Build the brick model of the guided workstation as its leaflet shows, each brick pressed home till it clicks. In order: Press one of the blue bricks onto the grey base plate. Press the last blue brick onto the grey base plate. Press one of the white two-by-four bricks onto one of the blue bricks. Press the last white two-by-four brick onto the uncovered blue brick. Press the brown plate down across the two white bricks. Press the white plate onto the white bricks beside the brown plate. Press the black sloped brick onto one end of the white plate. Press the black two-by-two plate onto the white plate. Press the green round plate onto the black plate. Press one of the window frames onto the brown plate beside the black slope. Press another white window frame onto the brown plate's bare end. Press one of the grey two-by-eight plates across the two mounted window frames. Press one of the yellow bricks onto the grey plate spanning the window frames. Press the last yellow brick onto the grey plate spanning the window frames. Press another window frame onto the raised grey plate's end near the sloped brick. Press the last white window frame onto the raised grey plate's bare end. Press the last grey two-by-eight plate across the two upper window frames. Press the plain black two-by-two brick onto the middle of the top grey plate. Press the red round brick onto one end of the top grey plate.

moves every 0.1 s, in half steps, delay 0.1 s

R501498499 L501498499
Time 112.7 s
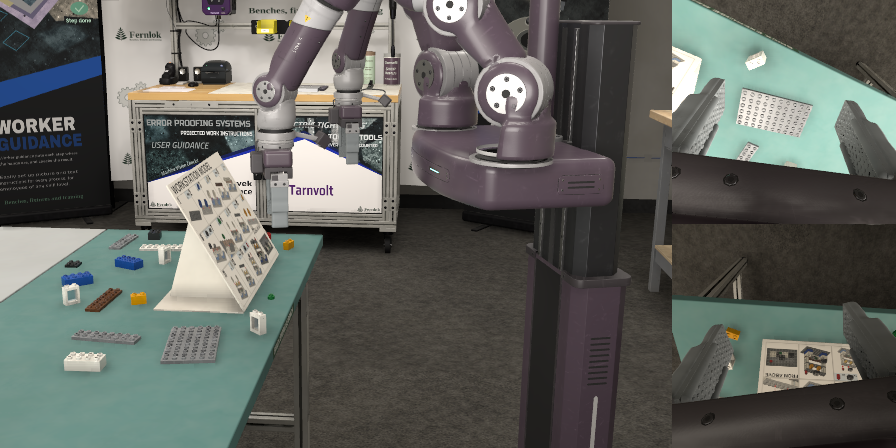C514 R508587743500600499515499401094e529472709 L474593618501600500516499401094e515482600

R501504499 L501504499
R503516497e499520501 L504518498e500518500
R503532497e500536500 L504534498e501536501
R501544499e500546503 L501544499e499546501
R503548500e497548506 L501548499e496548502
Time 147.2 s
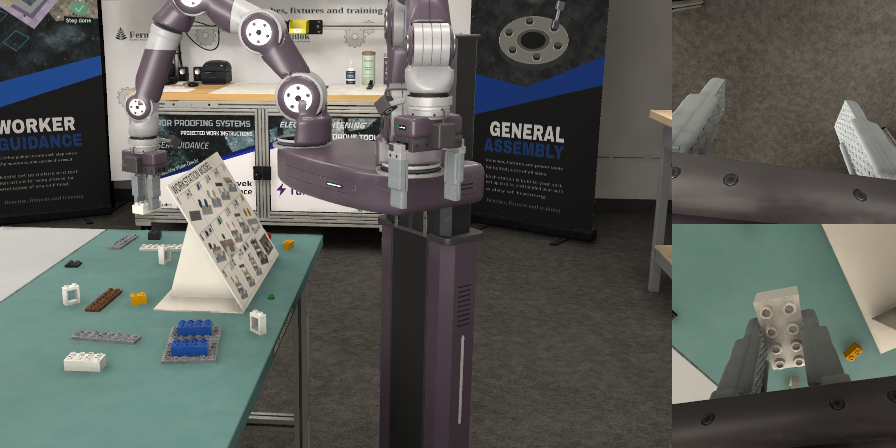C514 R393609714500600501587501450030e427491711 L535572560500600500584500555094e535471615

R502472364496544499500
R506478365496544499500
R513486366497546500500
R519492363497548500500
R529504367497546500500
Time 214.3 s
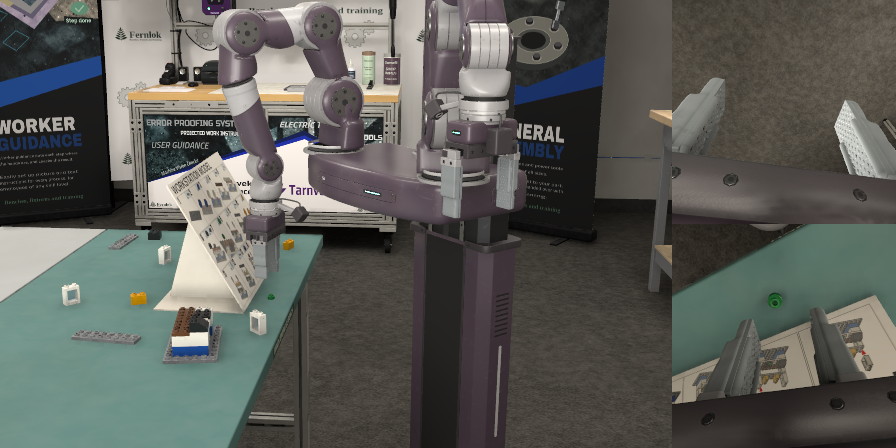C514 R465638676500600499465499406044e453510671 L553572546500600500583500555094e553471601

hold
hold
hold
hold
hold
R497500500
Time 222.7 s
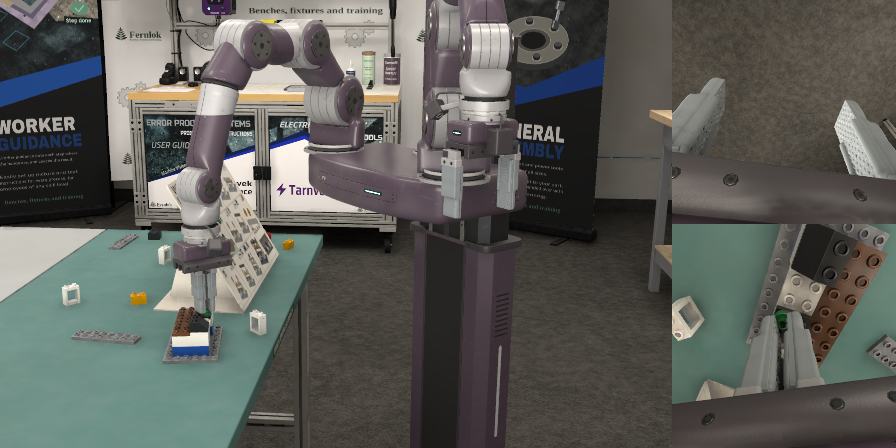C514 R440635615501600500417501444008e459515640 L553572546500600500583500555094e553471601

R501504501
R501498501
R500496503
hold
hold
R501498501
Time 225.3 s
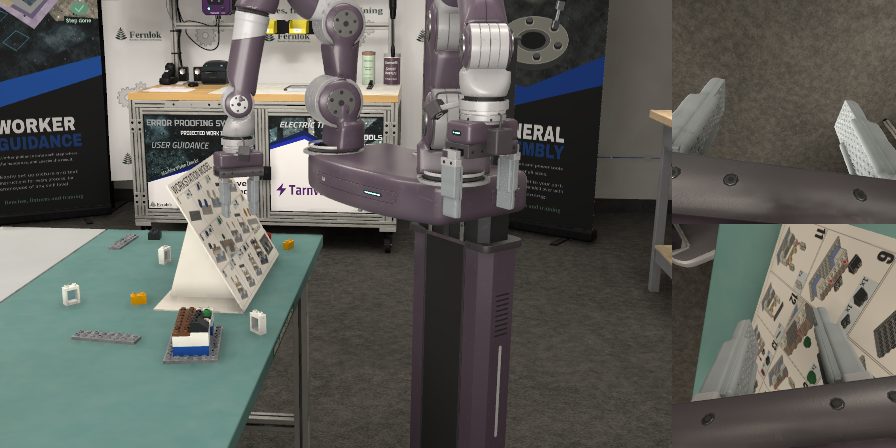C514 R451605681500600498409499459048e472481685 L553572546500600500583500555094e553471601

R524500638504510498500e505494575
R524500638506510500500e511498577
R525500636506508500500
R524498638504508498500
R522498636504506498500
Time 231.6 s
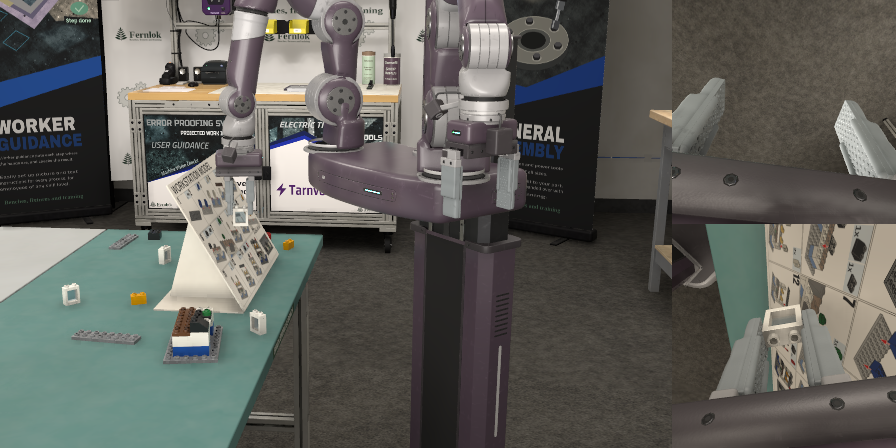C514 R450605677500600503400500492031e471481683 L553572546500600500583500555094e553471600

R469500364494500500500
R469500367
R469498367
R468498368
R467498367
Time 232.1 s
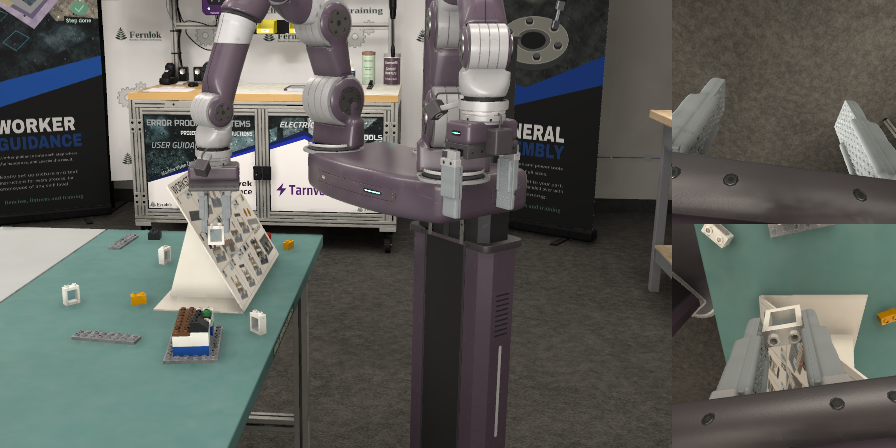C514 R442605641500600502400500492031e467486664 L553572546500600500583500555094e553471600

R467500367
R468512371
R470534378
R475560399
R483584436
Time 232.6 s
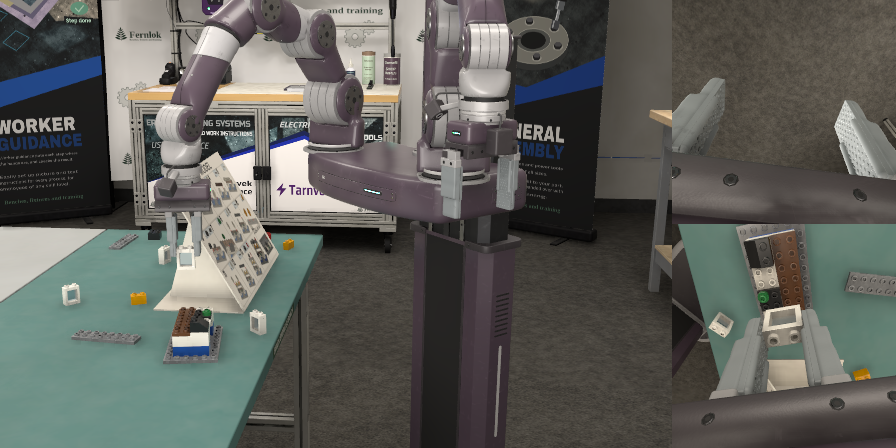C514 R433608607501600502400501492031e462501645 L553572546500600500583500555094e553471600

R490590467
R496574486
R500548497
R501522501
hold
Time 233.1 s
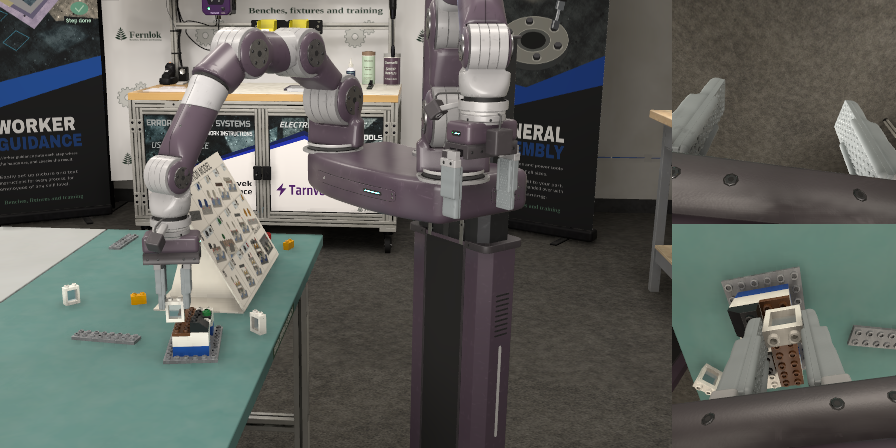C514 R430628597500600501400500492031e458519635 L553572546500600500583500555094e553471600

hold
hold
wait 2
R500498506
hold
hold
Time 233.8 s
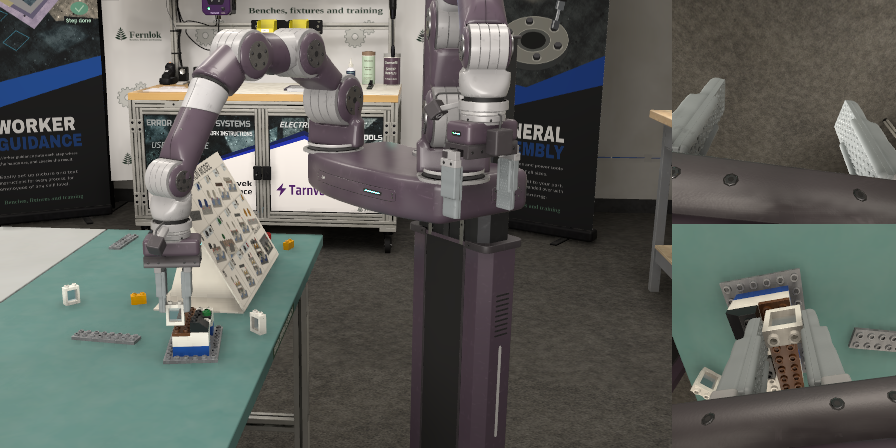C514 R430628598500600500400500492031e458519635 L553572546500600500583500555094e553471600

hold
R509504502500502500500
R516510501500502497500
R513510501
R504508501
R500506503
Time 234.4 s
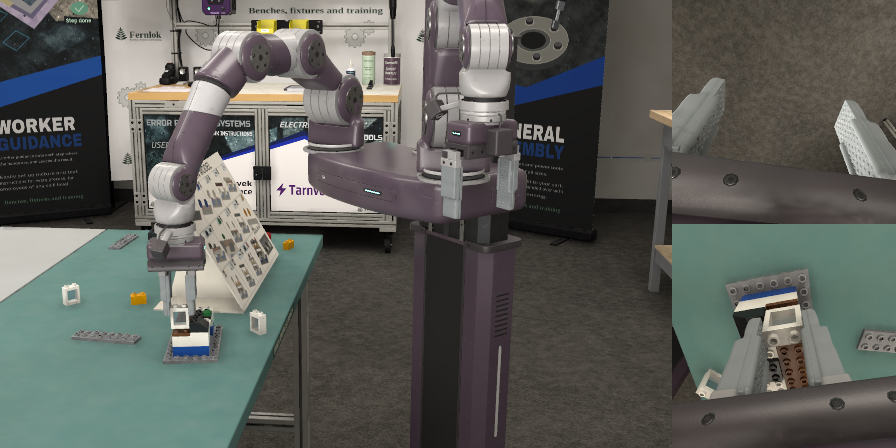C514 R433630597501600501400501493031e458520635 L553572546500600500583500555094e553471600

R500504503
hold
hold
R500506503500502500500
R500510503
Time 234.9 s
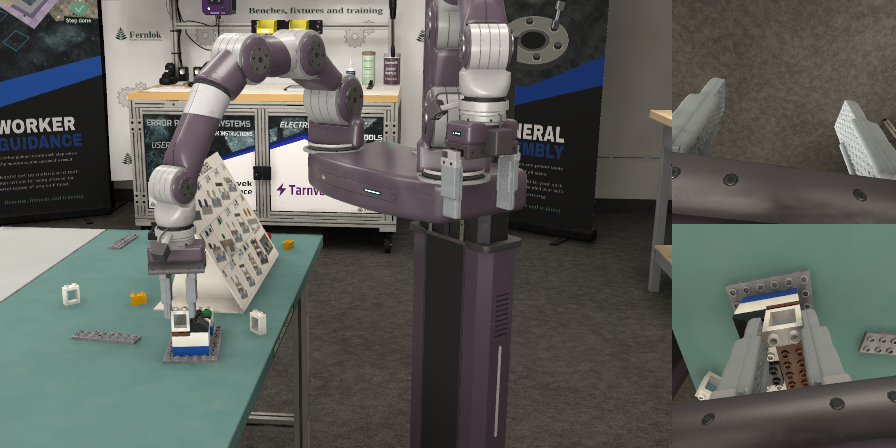C514 R433631597501600500400501493031e458521634 L553572546500600500583500555094e553471600

R500512503
R500512503
hold
hold
R500506503
R502502504
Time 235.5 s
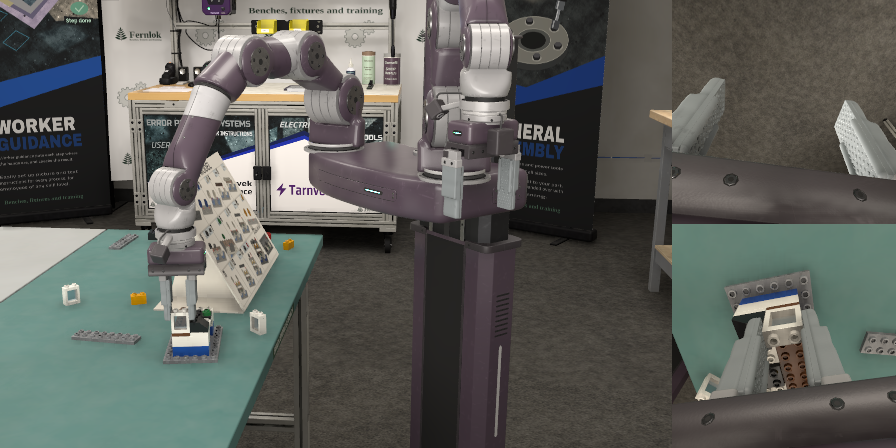C514 R433632597501600501400501494031e458522634 L553572546500600500583500555094e553471600

hold
hold
hold
R500502503500500500517
hold
hold
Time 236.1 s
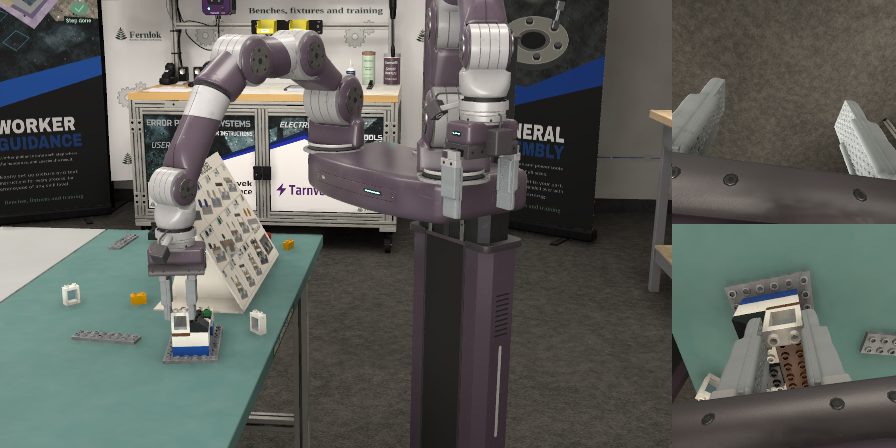C514 R433632597501600501400501494036e458522634 L553572546500600500583500555094e553471600

hold
R497482506
R492456512499500501500
R470452533499496501500
R438470565499488501500
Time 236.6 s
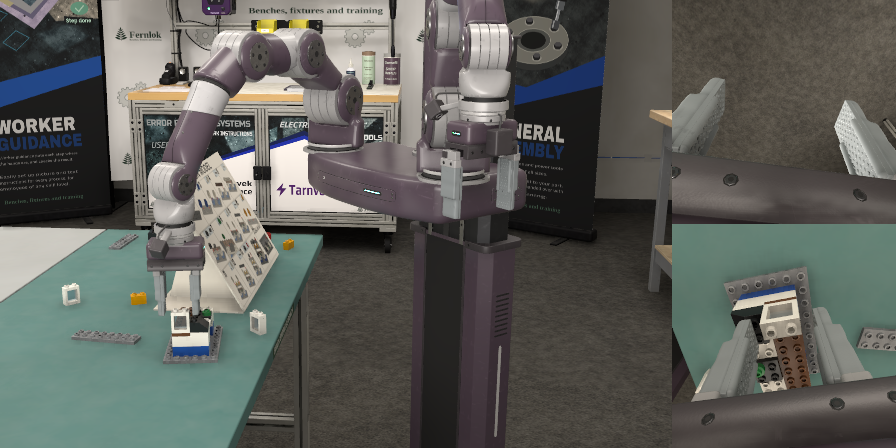C514 R432628598501600500400501494048e458518636 L553572546500600500583500555094e553471600

R415490588500484500500
R407500594501480501500
R407504594501478501500
R407504597501476501500
R410504596501476501500
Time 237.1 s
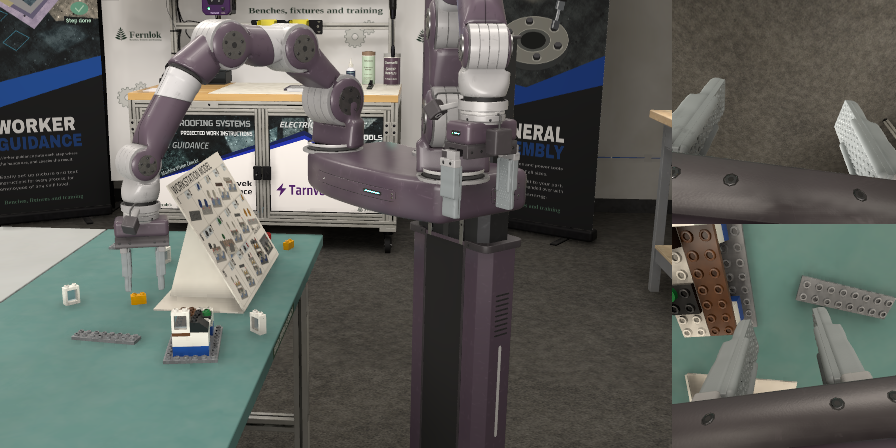C514 R410625620500600499402500478048e446515649 L553572546500600500583500555094e553471600

R407504597501474501500
R408504595501474501500
R410504599501472501500
R419504605501470501500
R432504614501470501500
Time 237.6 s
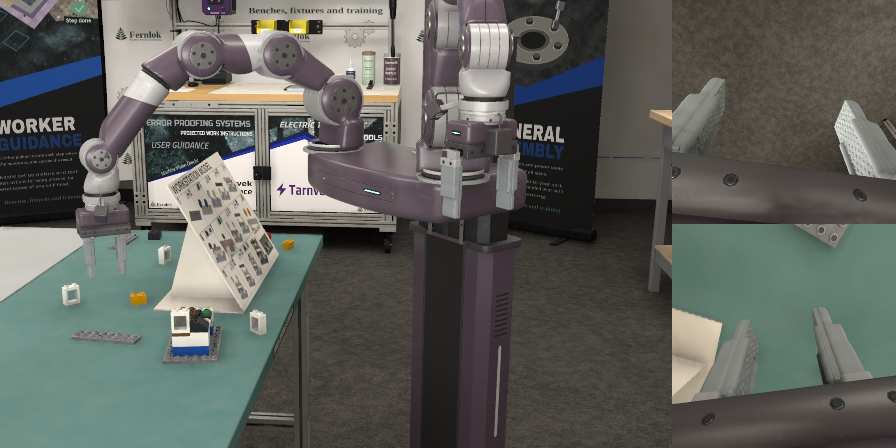C514 R386627645501600500410500456048e432521665 L553572546500600500583500555094e553471600

R455504621501470501500
R479506627501470501500
R504506630501472501500
R523504629501472501500
R535504629501470501500
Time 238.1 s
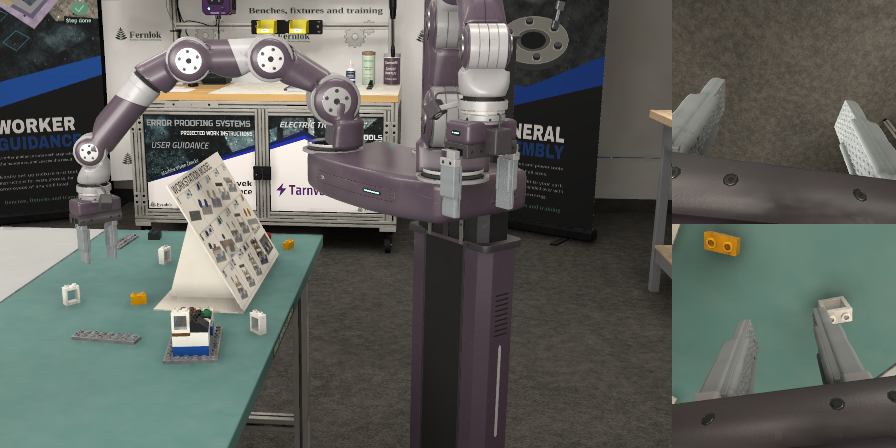C514 R376628677500600499426500433048e426523684 L553572546500600500583500555094e553471600

R537504626501472501500
R540504628501474499500
R540504625501474499500
R539504627503474500500
R540504625503478500500
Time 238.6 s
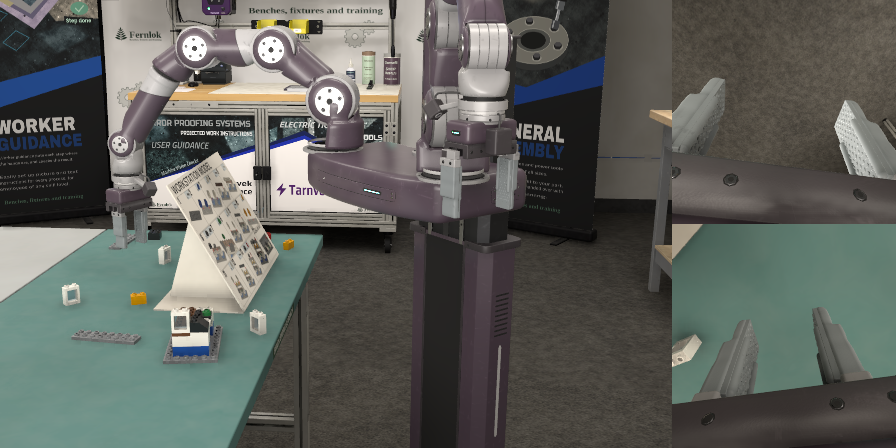C514 R386630711500600499446499416048e430518705 L553572546500600500583500555094e553471600

R540506623501480499500
R535508610501482499500
R528516588503486500500
R518528554503492500500
R510526528
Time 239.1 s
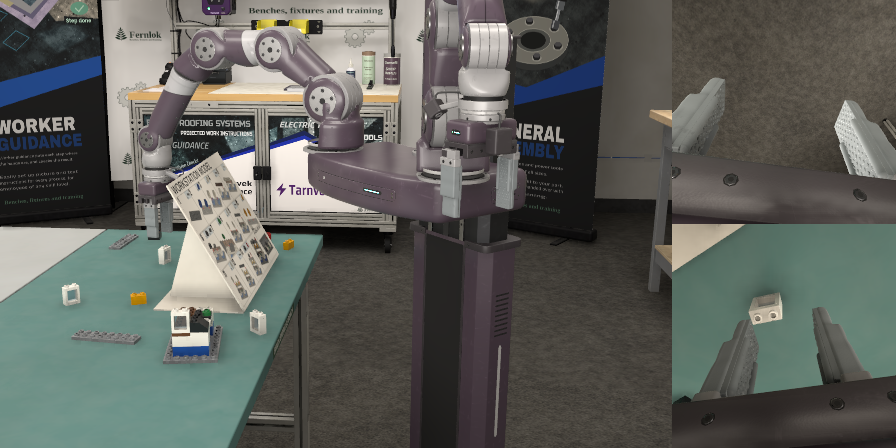C514 R395633741500600499462499408048e435520723 L553572546500600500583500555094e553471600

R505512510
hold
R501498499
hold
hold
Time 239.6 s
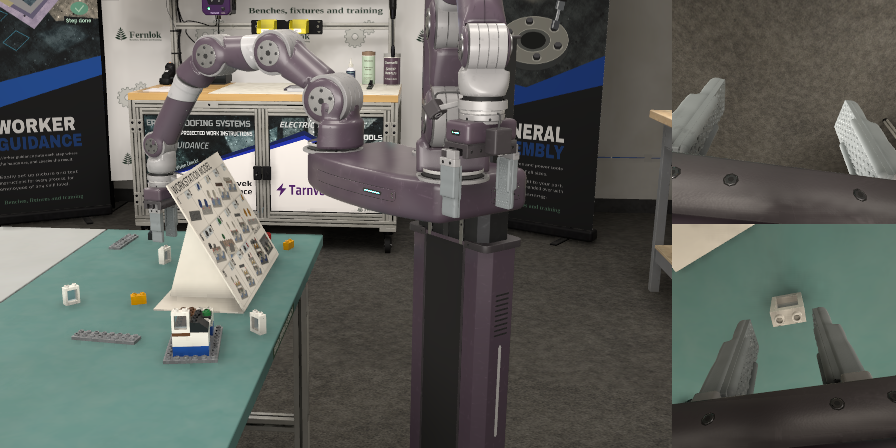C514 R396636744500600500463500407048e435524726 L553572546500600500583500555094e553471600

hold
hold
R503498497
hold
hold
R501498499
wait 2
R500508497
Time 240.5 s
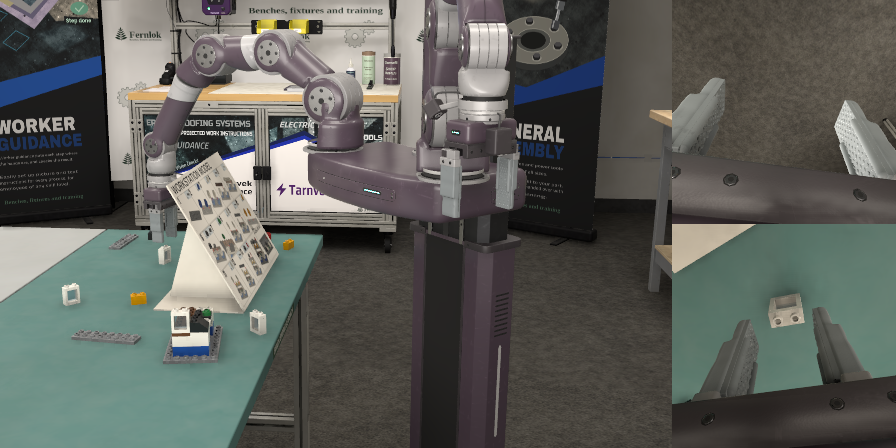C514 R396636744500600500463500407048e434524725 L553572546500600500583500555094e553471600

R498520496
R500532497
R500534500
R500524500
R501512499
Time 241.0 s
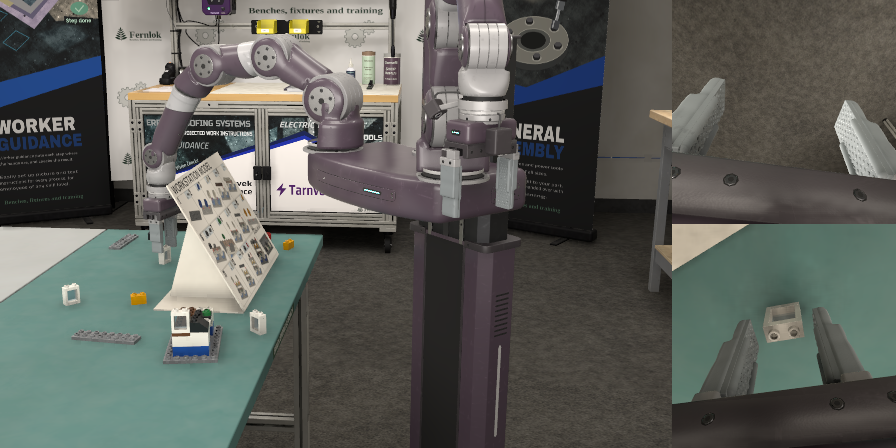C514 R396643744500600500463500407048e433529726 L553572546500600500583500555094e553471600

hold
hold
hold
R501498501500498500460
R501498501500498500460
R501498499501500501464
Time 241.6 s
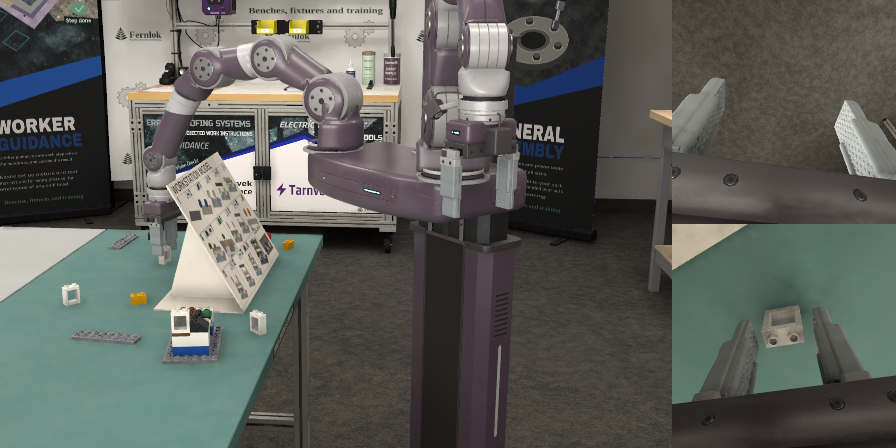C514 R396644744500600500463500407036e433531726 L553572546500600500583500555094e553471600

R501498499
R501480496500502500500
R501448487
R495434455500508500500
R490442410500516500500
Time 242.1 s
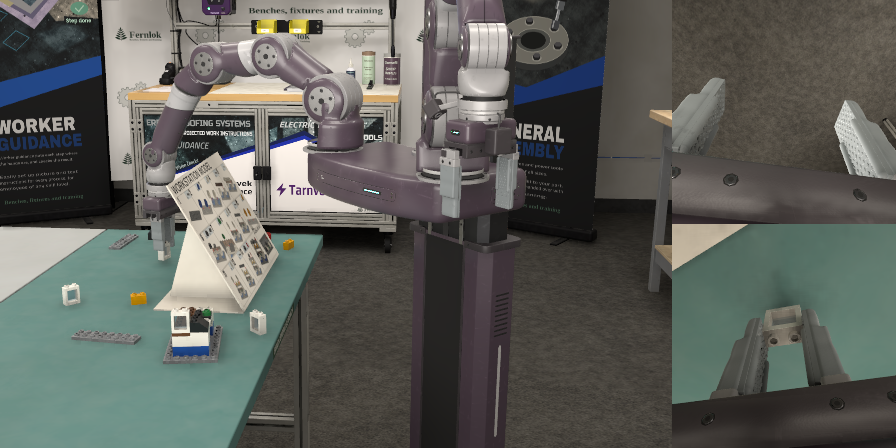C514 R396640743500600500462500407031e433526725 L553572546500600500583500555094e553471600

R486460379500520500500
R483476363497524500500
R482486359497528500500
R482490359497530500500
R482492359497530500500
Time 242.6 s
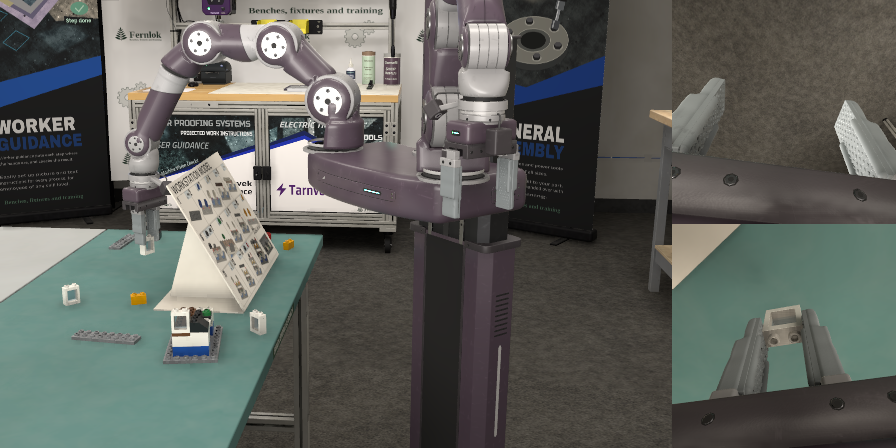C514 R391630712499600501445501417031e432516705 L553572546500600500583500555094e553471600

R482492362497532500500
R483490361497534500500
R483490361497534500500
R485490362497534500500
R486492358499534501500
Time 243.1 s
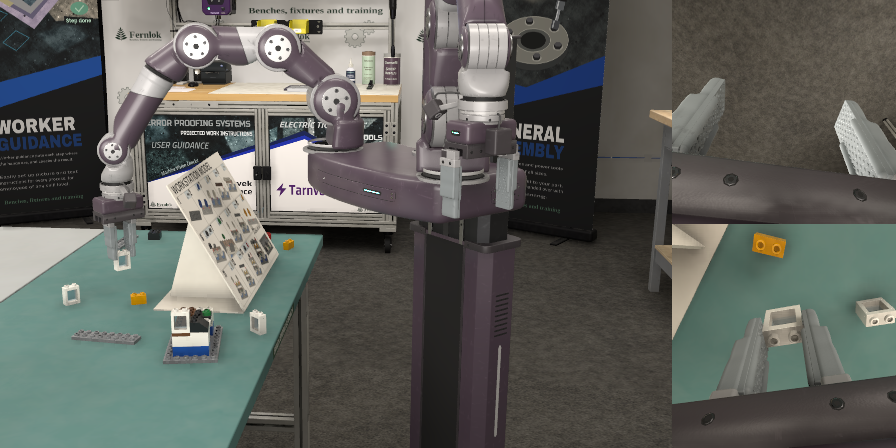C514 R386628675500600501422501437031e430517682 L553572546500600500583500555094e553471600

R500490363497532503500
R522490366496532502500
R555488383497534500500
R590488406497532500500
R618490432497530500500
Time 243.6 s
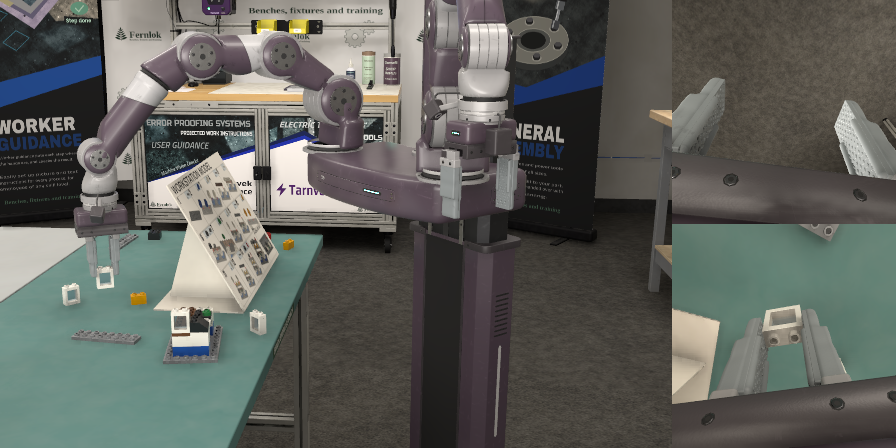C514 R389626640500600501407500464031e435520662 L553572546500600500583500555094e553471600

R632492455499528499500
R632494468499524499500
R623498474500520497500
R600508480500516497500
R566522487500510497500
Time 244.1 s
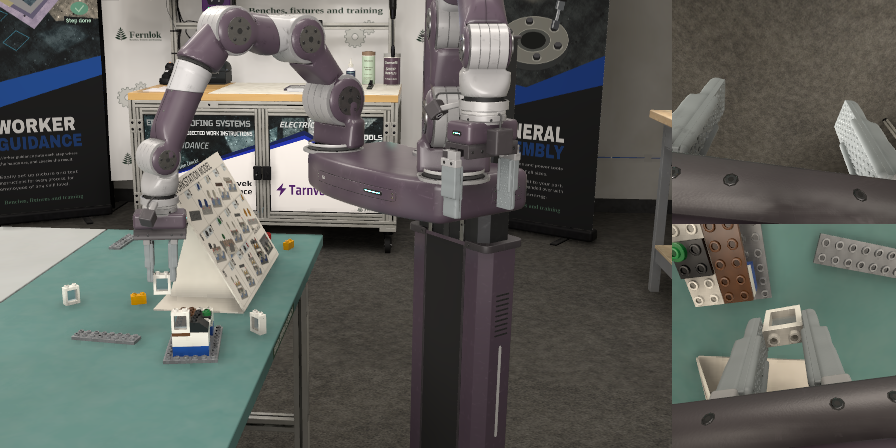C514 R422624627499600501401499487031e451508651 L553572546500600500583500555094e553471600

R534524496499506499500
R516514501
R504502501
hold
hold
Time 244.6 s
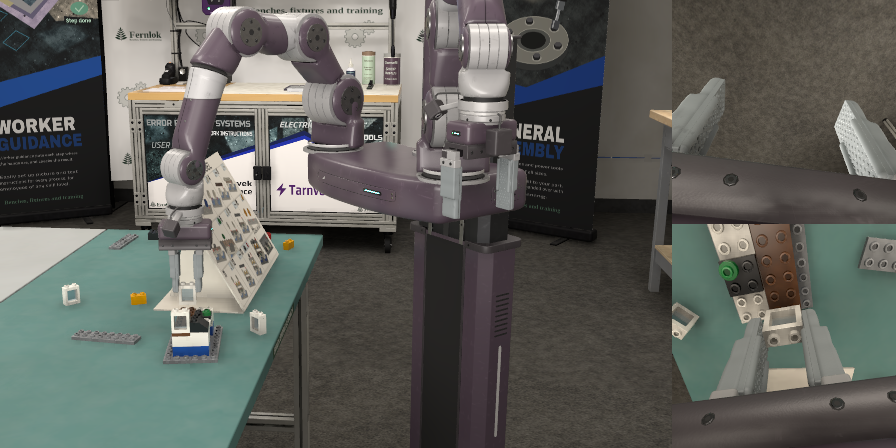C514 R431628625499600500400499493031e455509648 L553572546500600500583500555094e553471600

hold
hold
R500498503
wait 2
R500504503500500497500
R499508501
R499508501
R500506503
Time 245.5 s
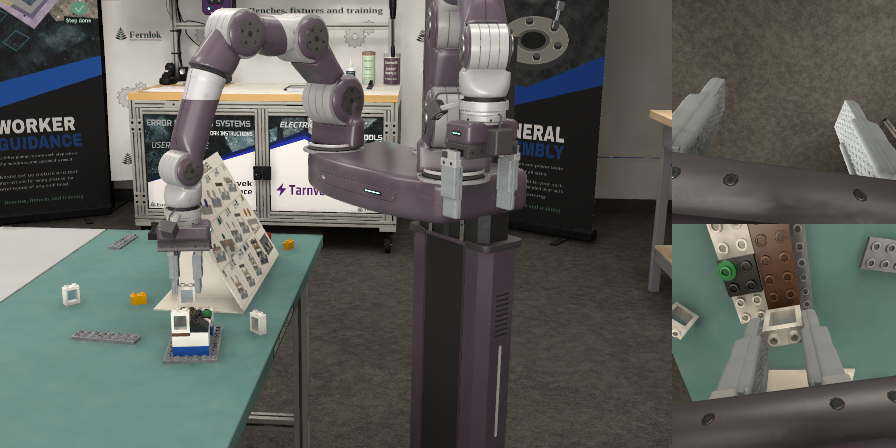C514 R431629625501600500400501493031e454510648 L553572546500600500583500555094e553471600

R502506504
hold
R501502501
hold
hold
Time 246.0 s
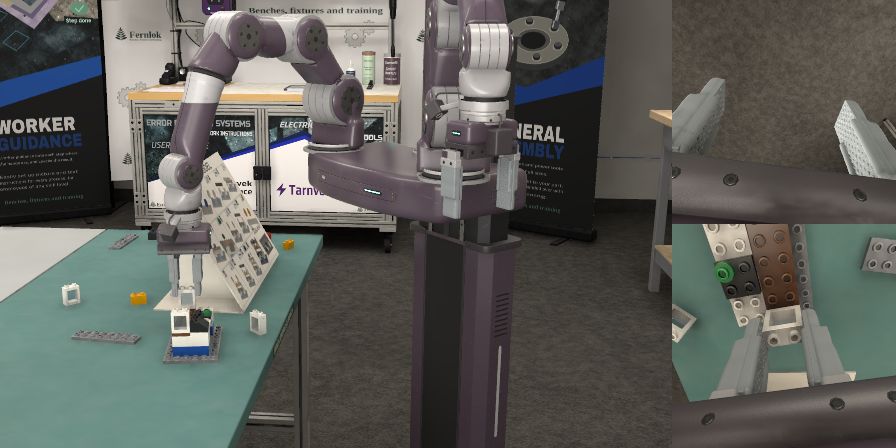C514 R431631625501600500400501493031e453511648 L553572546500600500583500555094e553471600

R501498501
R501496501
hold
R499498501
R499502501
R501504501
